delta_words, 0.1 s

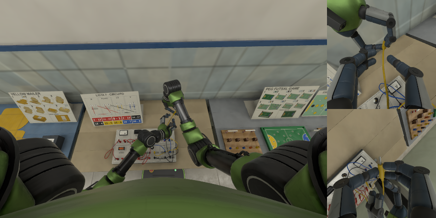R 81 758 368, 40 86 -31, 76 -50 -41, 7, tips 0 -13 130, 12 11 128, -12 12 130. L 45 743 325, 33 39 86, 78 40 -48, 23, tips 0 21 146, 12 -19 146, -12 -19 147. Base. Head 0 62. Camera 1024, 0 88 47, 100 0 0

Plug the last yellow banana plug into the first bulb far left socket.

R right 0 close 7t500506497i500495498m500496498 L down 1 tipaway 0 close 1t500500500i500500500m500500500 B500500500
